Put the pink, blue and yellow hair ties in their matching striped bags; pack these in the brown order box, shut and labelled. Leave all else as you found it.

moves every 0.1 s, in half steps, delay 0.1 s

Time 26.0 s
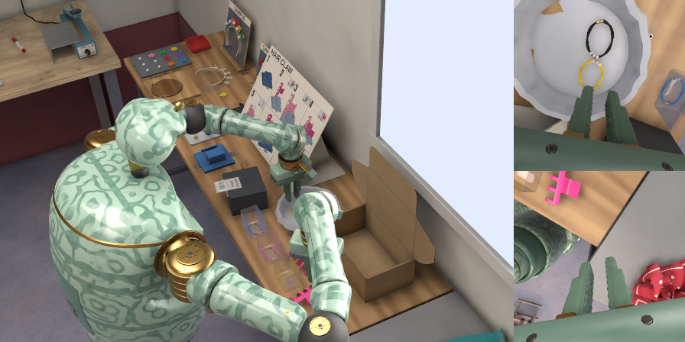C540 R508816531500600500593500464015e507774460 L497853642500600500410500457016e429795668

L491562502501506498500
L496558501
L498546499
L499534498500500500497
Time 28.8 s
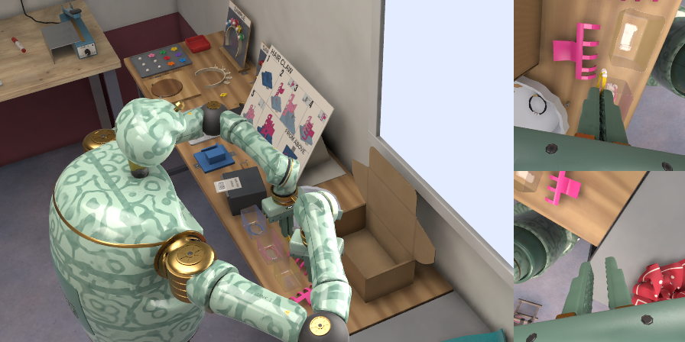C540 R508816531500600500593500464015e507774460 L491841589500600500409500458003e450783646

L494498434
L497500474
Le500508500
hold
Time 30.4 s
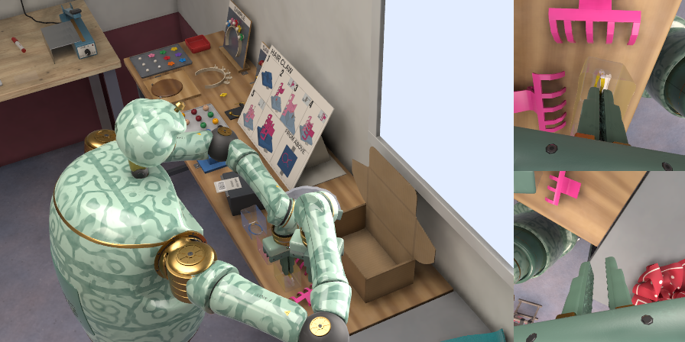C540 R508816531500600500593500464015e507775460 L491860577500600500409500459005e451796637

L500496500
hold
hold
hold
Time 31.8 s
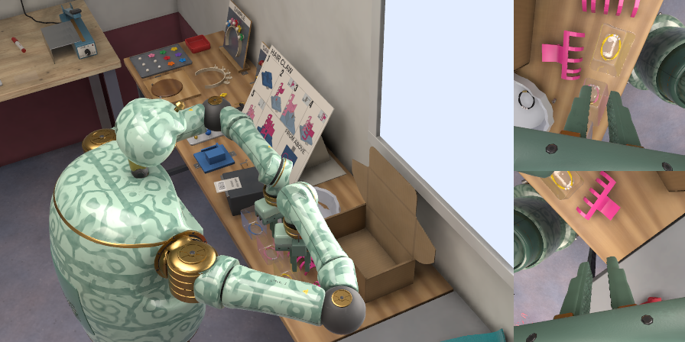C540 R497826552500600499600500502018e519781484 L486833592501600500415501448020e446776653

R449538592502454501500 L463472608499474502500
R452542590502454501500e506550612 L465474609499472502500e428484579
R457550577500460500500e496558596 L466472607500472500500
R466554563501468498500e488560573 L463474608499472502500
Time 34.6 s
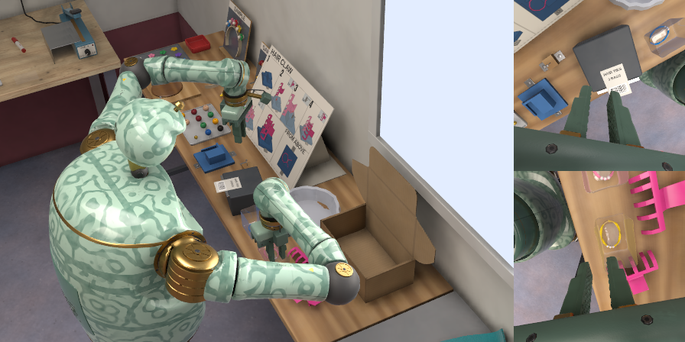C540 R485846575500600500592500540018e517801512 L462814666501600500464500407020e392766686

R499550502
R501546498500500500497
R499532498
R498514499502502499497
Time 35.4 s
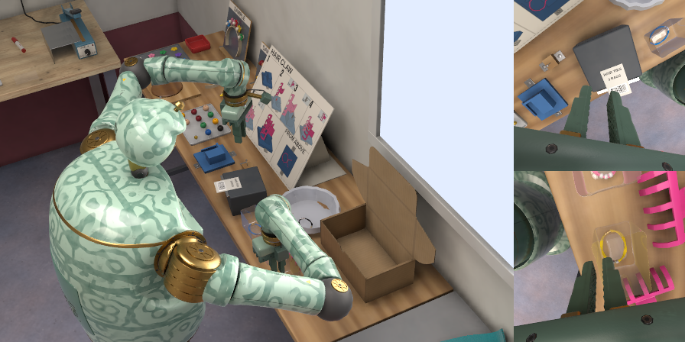C540 R485858575500600500592500540009e514808510 L462814666501600500464500407020e392766686

hold
R499498498500500500497
hold
hold
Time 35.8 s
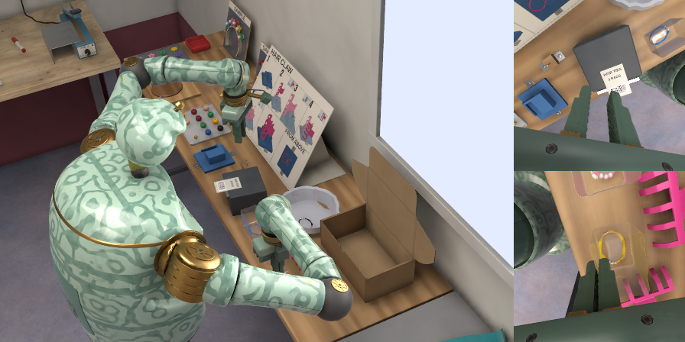C540 R485857575500600500592500540001e514808510 L462814666501600500464500407020e392766686

R500454500e512472508
R500408500e525436515
R504388501500500500506e528414518
R510394503498504499500e523412515
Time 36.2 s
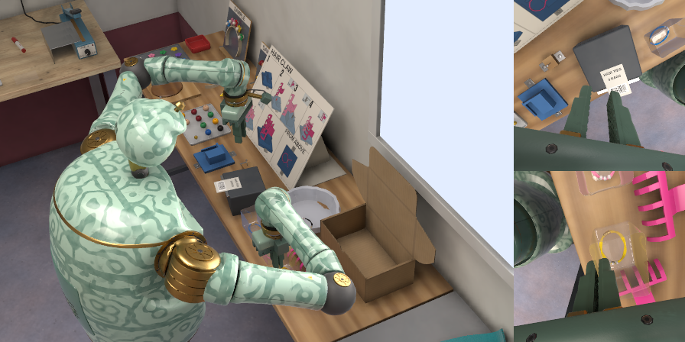C540 R485846575500600500592500540001e518798512 L462814666501600500464500407020e392766686

R532416511498526499500
R556444522500552500500
R581472531500572500500
R598488536500586500500
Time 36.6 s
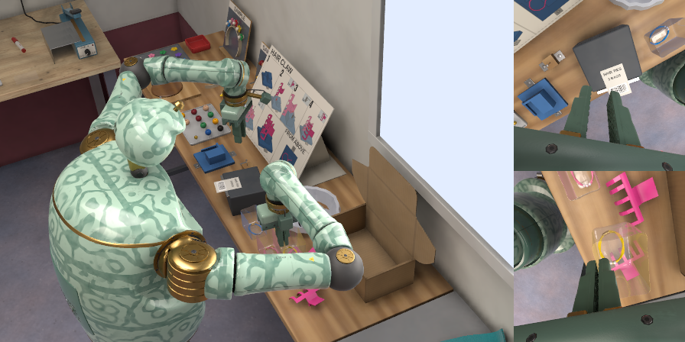C540 R494830579500600500599500516001e521785513 L462814666501600500464500407020e392766686

R606498538500592500500e502484509
R609498541501594498500e500490516
R609500541501592498500
R607498541501592496500
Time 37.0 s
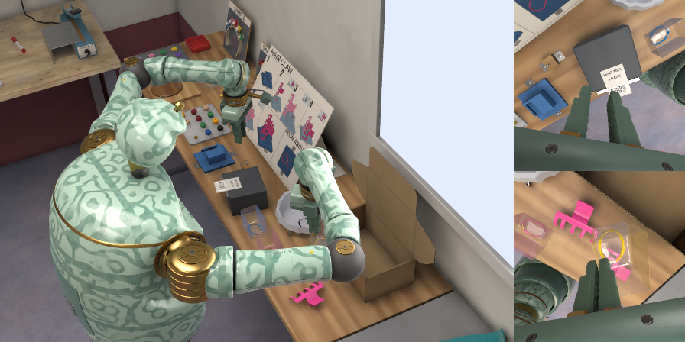C540 R516830587499600499588501453001e521781517 L462814666501600500464500407020e392766686

R607500541501592496500
R601500539501586496500
R564500524501554498500
R524500509501522498500
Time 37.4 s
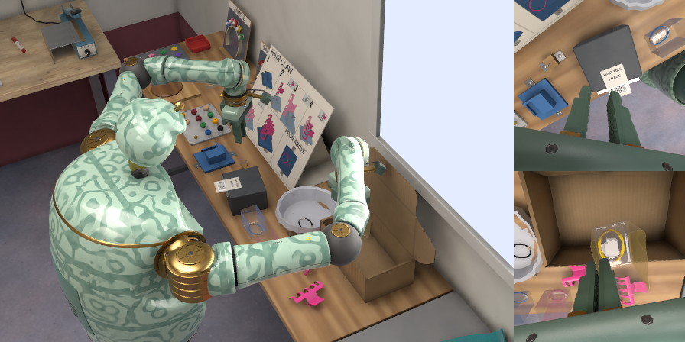C540 R537830594499600499544500410001e519778526 L462814666501600500464500407020e392766686

hold
hold
hold
hold
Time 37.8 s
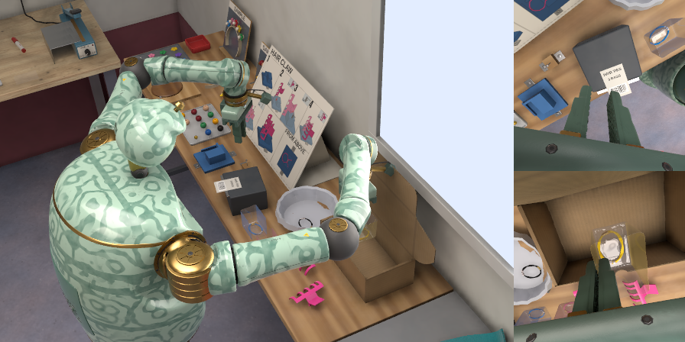C540 R538830595500600500540500408001e519778526 L462814666501600500464500407020e392766686

R498498499
hold
R500510500
R506542500
R510568501502498501500
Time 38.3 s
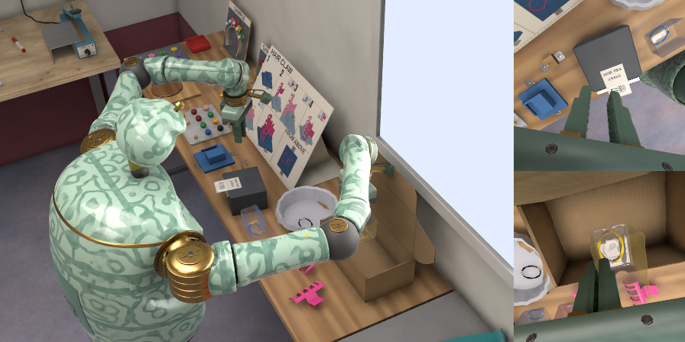C540 R539833595500600499540500408001e519780526 L462814666501600500464500407020e392766686

R510580501
R506578500
R502570501501500498500
R500560500
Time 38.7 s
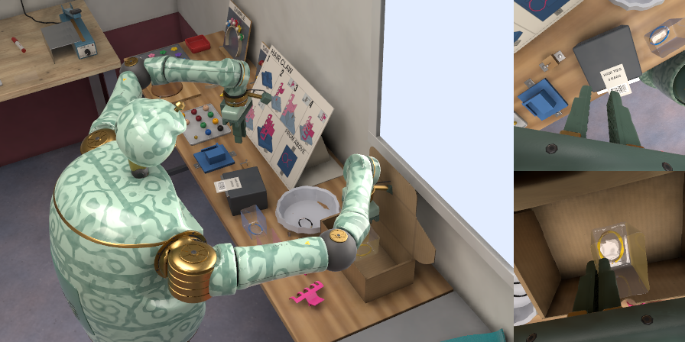C540 R540850595499600500541500409001e517789527 L462814666501600500464500407020e392766686

R500546500
R500530500
R500512500
R498502499500500500512
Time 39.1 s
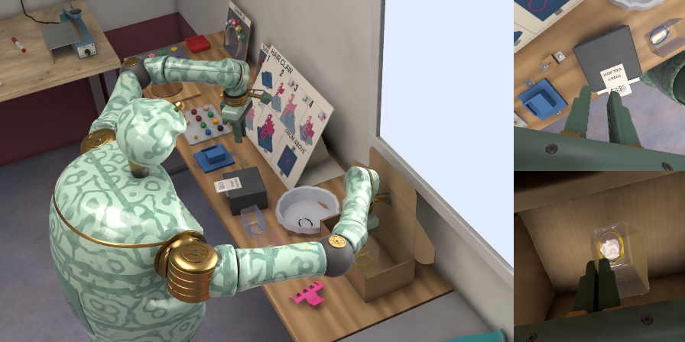C540 R540857595500600500541500409001e516793528 L462814666501600500464500407020e392766686

R499498498
hold
hold
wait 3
R498452499
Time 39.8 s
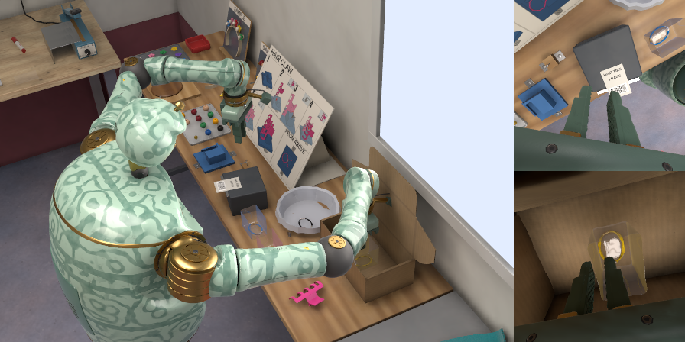C540 R540857595500600500541500409013e516793528 L462814666501600500464500407020e392766686

R496408499
R490394499
R475412499500492500504
R448440502500468500500
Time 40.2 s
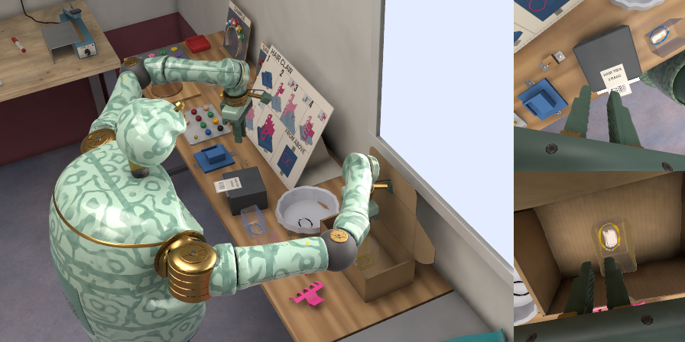C540 R539840595500600500541500409014e519783525 L462814666501600500464500407020e392766686

R422468505500440500500
R400488507500426500500
R392498507500424500500
R386504505498422499500
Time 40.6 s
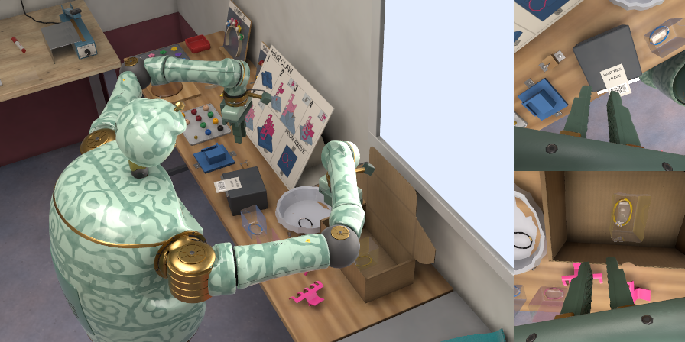C540 R522834596501600501575500434017e519783524 L462814666501600500464500407020e392766686

R386504505498422501500e492520521
R384504507499422502500e489524530
R384504507499422502500e486522535
R388504508500424500500e482518541
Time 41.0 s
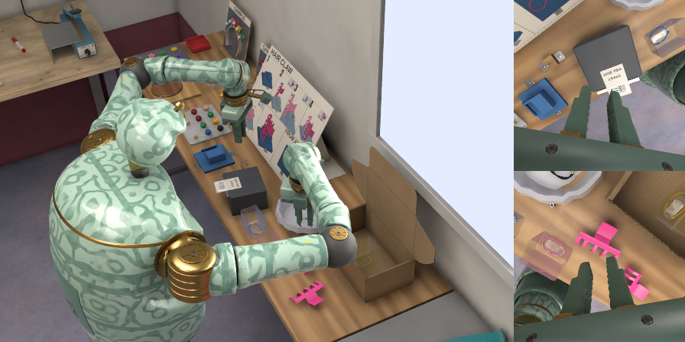C540 R499835598501600501599500484017e517787530 L462814666501600500464500407020e392767686

R390508506500426500500e479520546
R401520505500436500500e477530543
R424530504499450502500e478538535
R458524503499470502500
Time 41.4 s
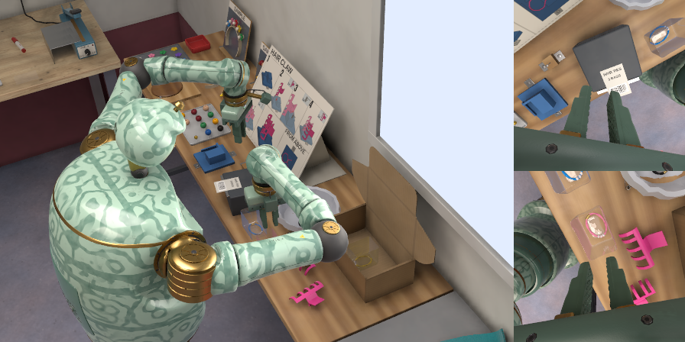C540 R477838600501600501595499533017e513793538 L462814666501600500464500407020e393767686

R484510500
R498500499
hold
hold
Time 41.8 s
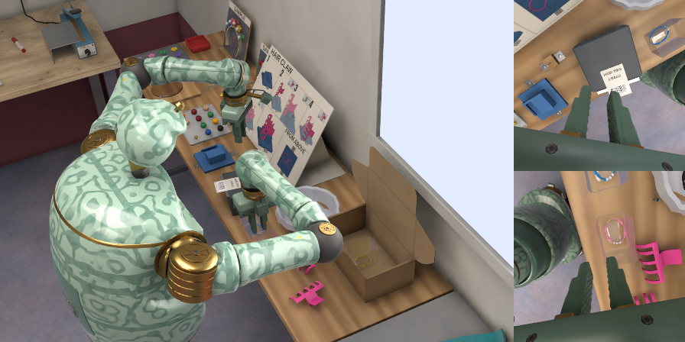C540 R474840600500600500591500541017e512794539 L462814666501600500464500407020e392767686

hold
R501522502
R501544504
R501554502500498500500
R501550502
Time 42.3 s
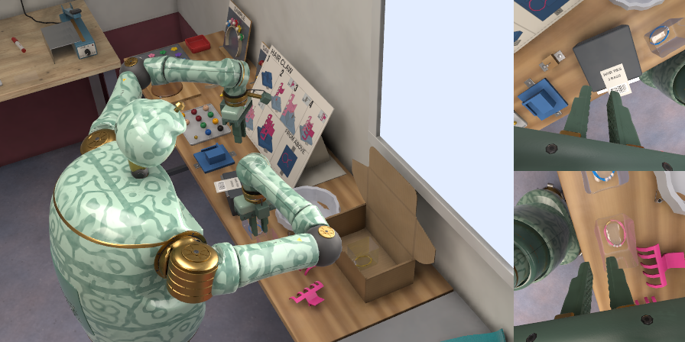C540 R474846600500600500591500541017e510800539 L462814666501600500464500407020e392767686

R500548500
R498546499500500500497e484542491
R500532500
R500516500500500500497
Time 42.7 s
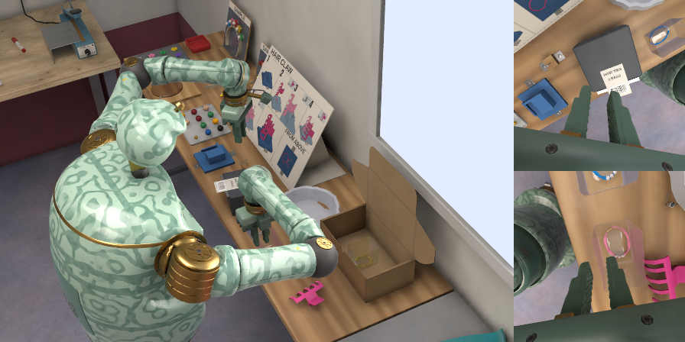C540 R474856601500600500591500542014e508807537 L462814666501600500464500407020e392766686

hold
R498500499501500498497
hold
R500498500500500500497
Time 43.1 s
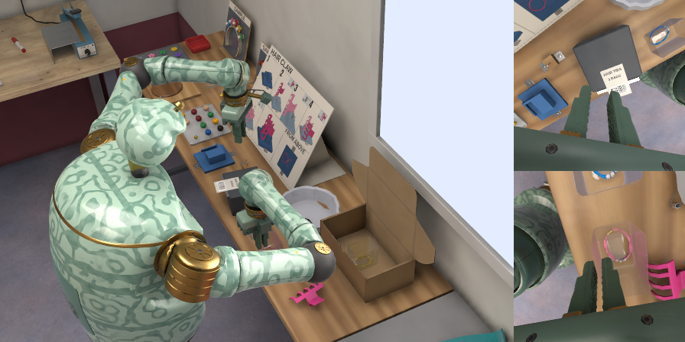C540 R474858601501600500591500542008e507808537 L462814666501600500464500407020e392766686

hold
R500498500500500500497
R498492499
R499458498
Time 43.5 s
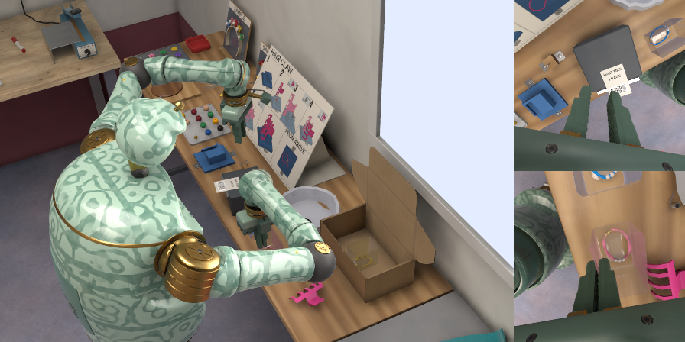C540 R474857601500600500591500542001e508807537 L462814666501600500464500407020e392766686

R501418498500500500506
R502398499
R506400500500504500500e517422513
R522418502500516500500
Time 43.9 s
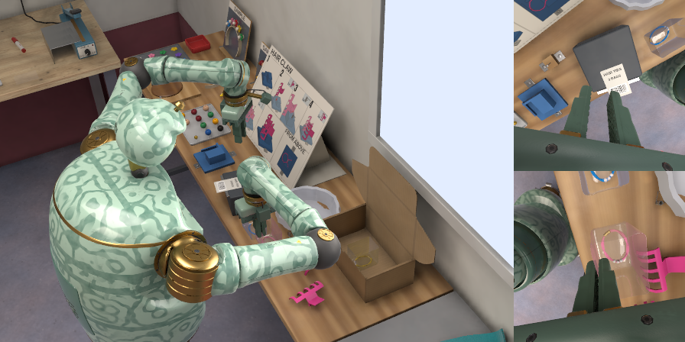C540 R475841601501600500591499542001e512792540 L462814666501600500464500407020e392766686

R544440506500532500500
R570466511499554502500
R588486512500570500500
R600496514500580500500e512482479
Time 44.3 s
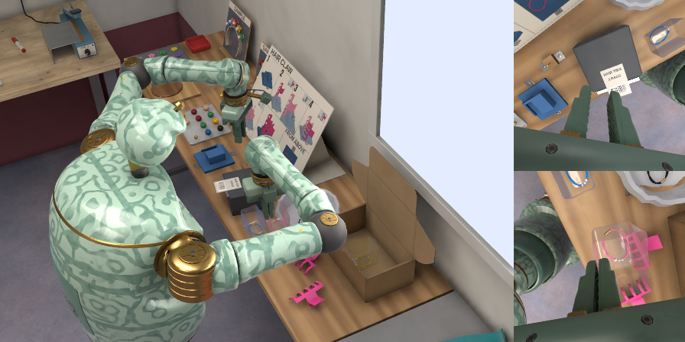C540 R486830602500600500599500514001e515783536 L462814666501600500464500407020e392766686

R602500514501580498500e509488484
R603500517501580498500e505490491
R603500517501578498500
R603500517502578499500
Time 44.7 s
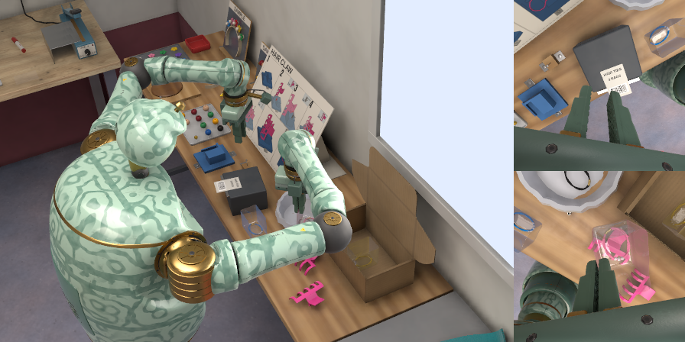C540 R507830605500600499590500457001e516780535 L462814666501600500464500407020e392767686

R604500515502578499500
R604500515501580498500
R596500514501574498500
R559500510501546498500
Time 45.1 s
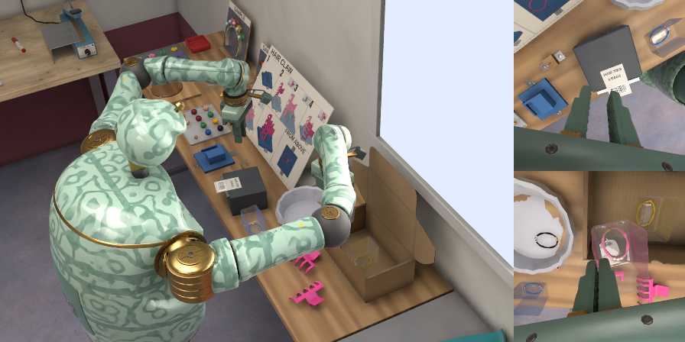C540 R529831608499600500553500415001e514778539 L462814666501600500464500407020e392767686

R524500503501518498500
R502500501
hold
hold
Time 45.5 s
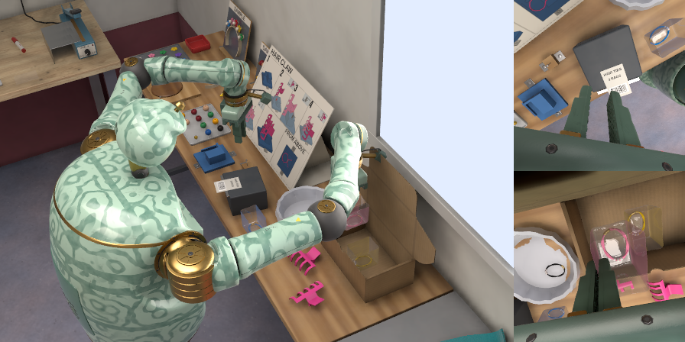C540 R534831609500600500540500409001e514777540 L462814666501600500464500407020e392767686

hold
R496532499
R496564501
R498580501
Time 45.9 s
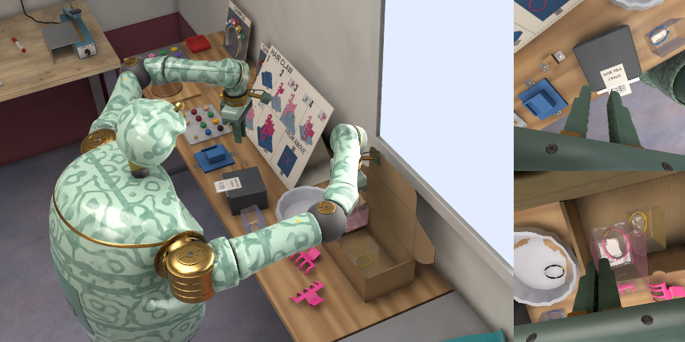C540 R534837609500600500541500409001e514781540 L462814666501600500464500407020e392767686

R499576502
R498570501
R498564499
R498548499
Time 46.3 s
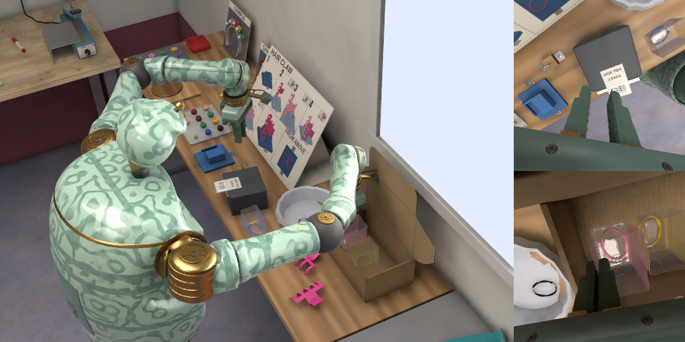C540 R534852610500600500541500409001e512790541 L462814666501600500464500407020e392767686

R498532499
R500516500
R500506500500500500512
R500498500
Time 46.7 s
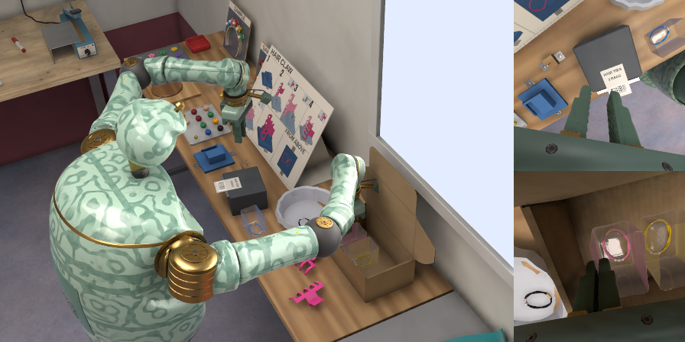C540 R534857610500600500541500409003e511792542 L462814666501600500464500407020e392767686

hold
hold
hold
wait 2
R499454498
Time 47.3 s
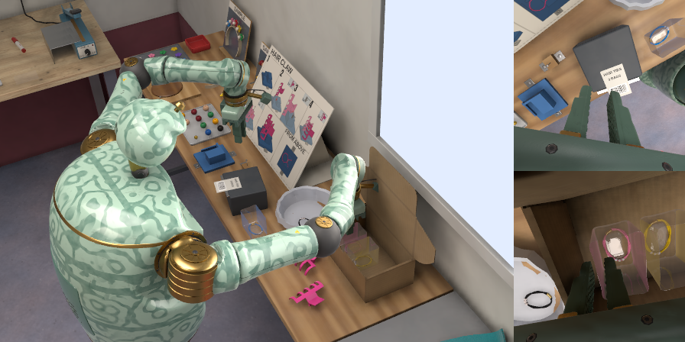C540 R534857610500600500541500409013e511792542 L462814666501600500464500407020e392767686

R498412499
R491396502
R478412504500494500504
R455436512500470500500
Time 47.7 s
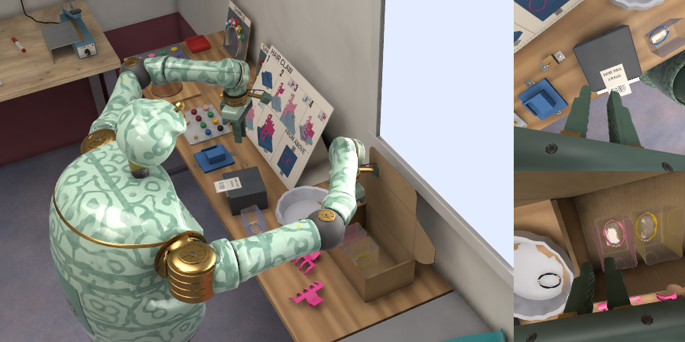C540 R532839610500600500542500409018e513783540 L462814666501600500464500407020e392767686

R432464520500442500500
R413486528498428499500
R401498533498424501500
R397504533499424502500
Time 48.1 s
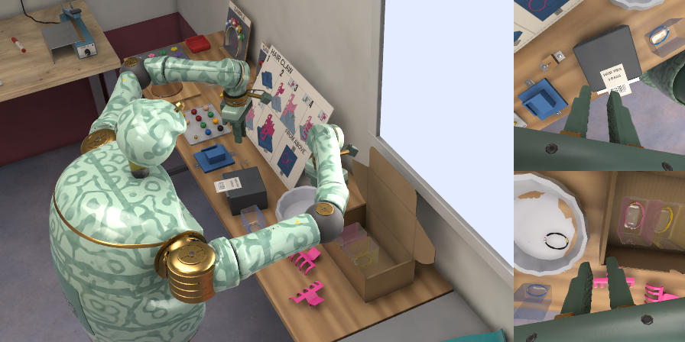C540 R515834616501600500579499438017e511782544 L462814666501600500464500407020e392767686

R395504533499422502500
R398504531500422500500
R397504533500424500500
R395504533500424500500
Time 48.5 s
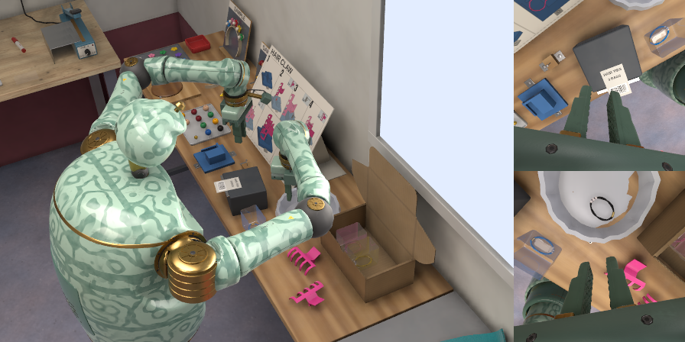C540 R494835623500600500600500490017e506785552 L462814666501600500464500407020e393767686

R398504531500426500500
R411518529502434501500
R431530522501448502500
R461522512499470502500
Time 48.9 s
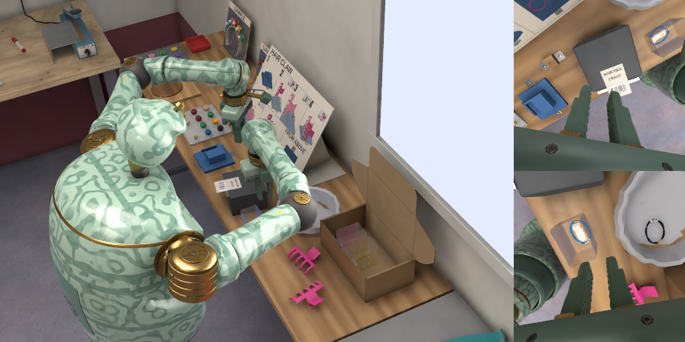C540 R475839629500600500593500537017e497790561 L462814666501600500464500407020e393767686

R487508503500490500500
R498500499
hold
R500502500
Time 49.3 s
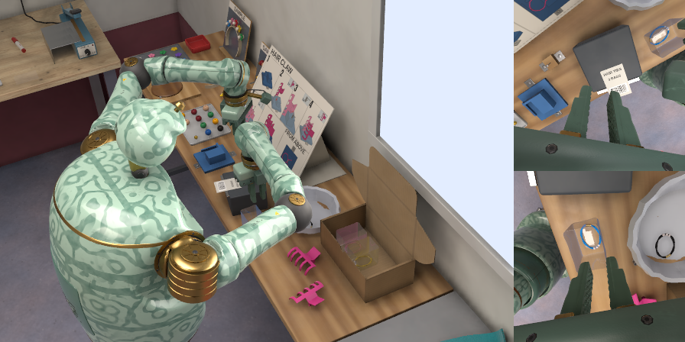C540 R473840630500600500591500541017e496791562 L462814666501600500464500407020e392767686

R503522503
R505544504
R503552503500498500500
R501552502
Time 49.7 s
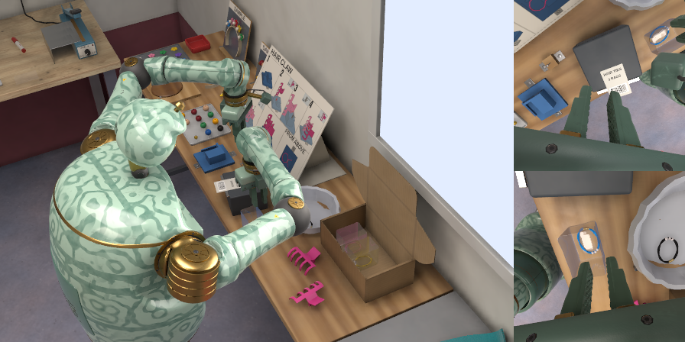C540 R474848630500600500591500541017e494796562 L462814666501600500464500407020e392767686

R501550502e485540496
R499546502502500501497e487536494
R500532500
R501516498501500498497
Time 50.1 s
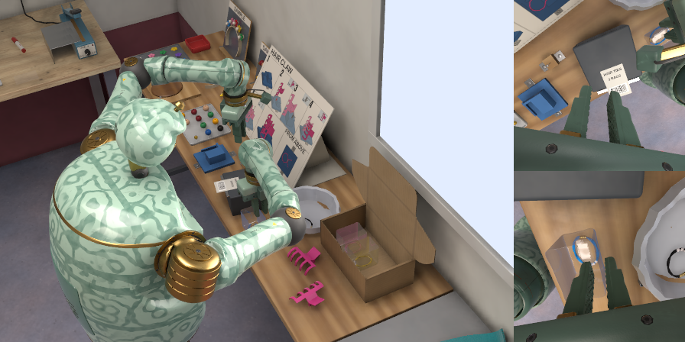C540 R474857631500600500591500542014e492802561 L462814666501600500464500407020e392766686

hold
R498500499500500500497
hold
R500498500500500500497
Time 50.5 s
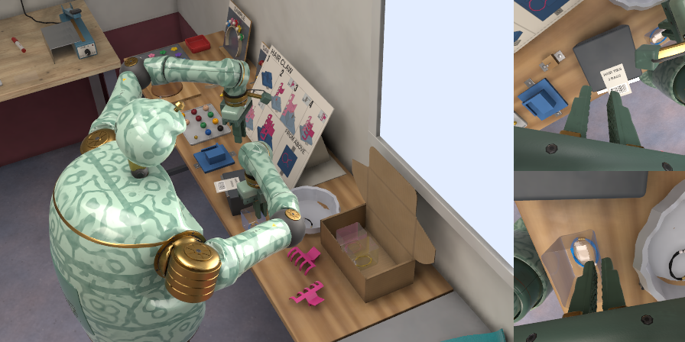C540 R474858631500600500591500542007e492803561 L462814666501600500464500407020e392766686

hold
hold
hold
R501456498500500500497
R501412498
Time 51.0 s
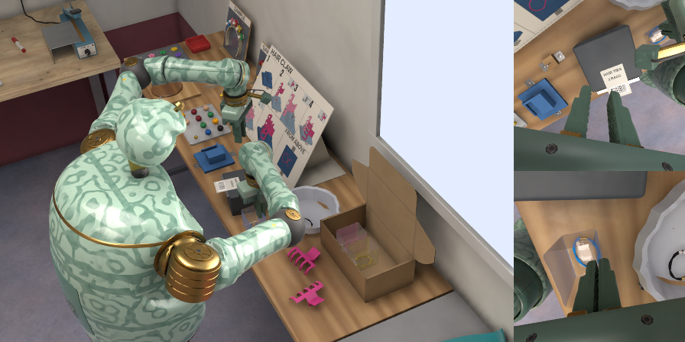C540 R474857631500600500591500542001e492801561 L462814666501600500464500407020e392767686

R501390496
R504396493500502500506
R520418481500512500500
R540440468500524500500
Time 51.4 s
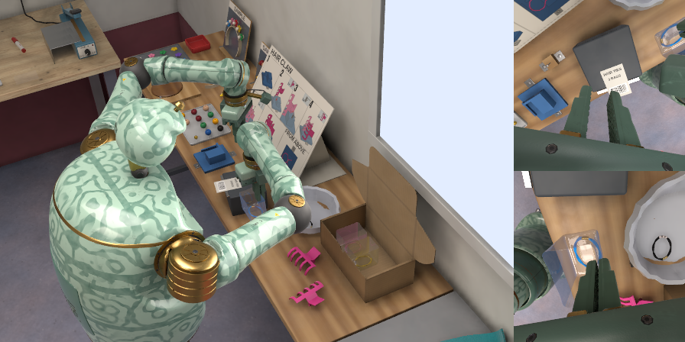C540 R475836630500600501591499541001e498788561 L462814666501600500464500407020e392766686

R562468451499538502500
R576488438498546501500
R584498432498550501500e554494428
R586500431498552499500
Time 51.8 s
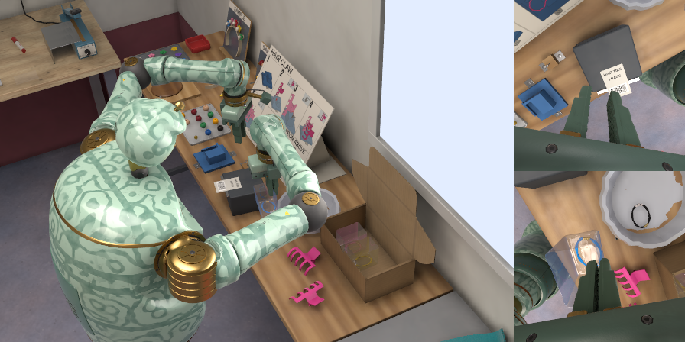C540 R489830619500600500599500514001e509783548 L462814666501600500464500407020e392767686

R586500431500552500500
R586500431500552500500
R585500433500550500500
R586502431498550499500
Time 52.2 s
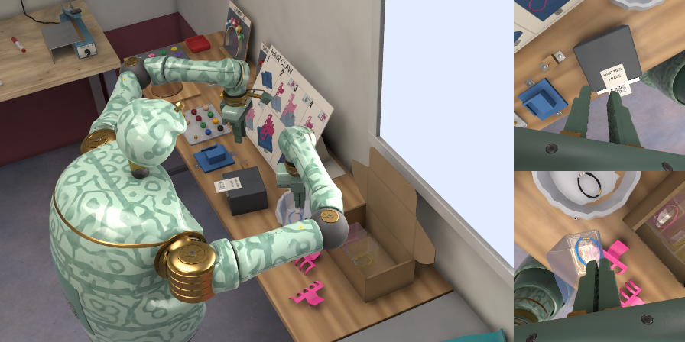C540 R507830605500600501597500477001e517781532 L462814666501600500464500407020e392767686

R586502431498550501500e520498431
R586500431500552500500
R585500433500552500500
R585500433500552500500
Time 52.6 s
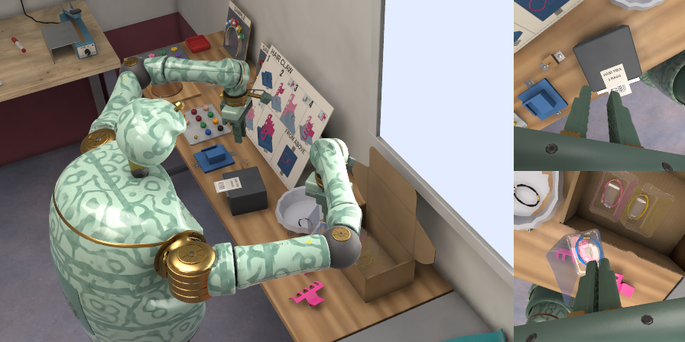C540 R525831591500600501582501443001e521780517 L462814666501600500464500407020e392766686

R583500434500550500500
R585498433498550499500
R586498431498550499500
R581500435500548500500
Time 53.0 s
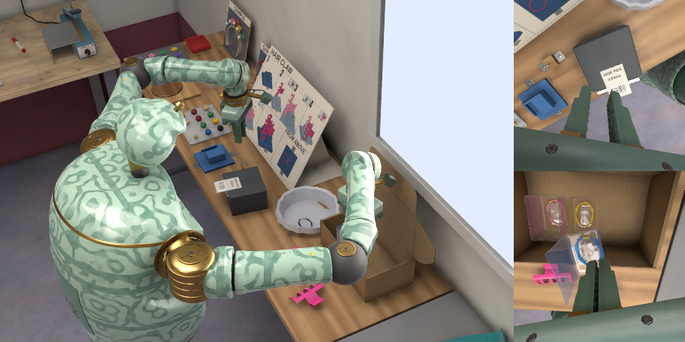C540 R543831577499600500556501417001e522779507 L462814666501600500464500407020e392766686

R549500458501530498500
R517500484
hold
hold
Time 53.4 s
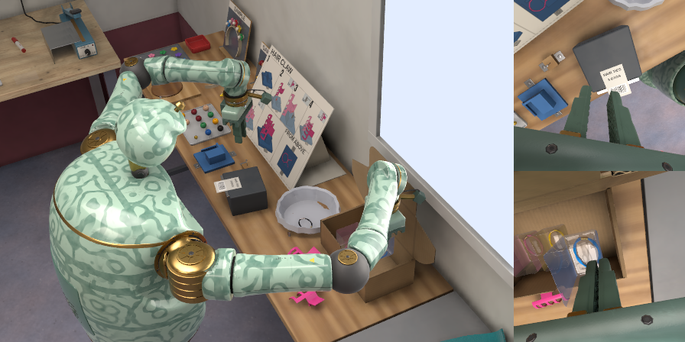C540 R551831569500600501540501409001e522779503 L462814666501600500464500407020e392766686

R498498501500500500500
R500498500
hold
hold
R498500499
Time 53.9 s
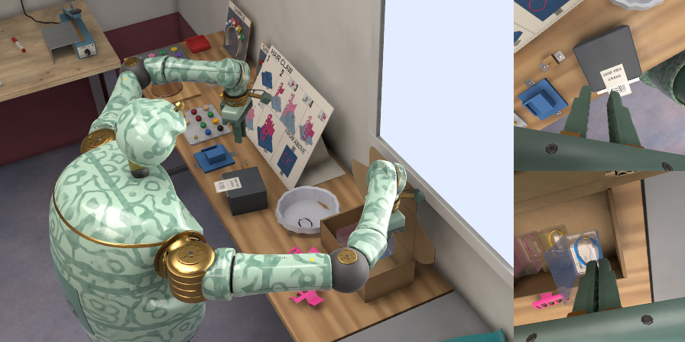C540 R551831570500600500540500409001e522778504 L462814666501600500464500407020e392766686

hold
R498512499
R499540502
R501566502
R501576502
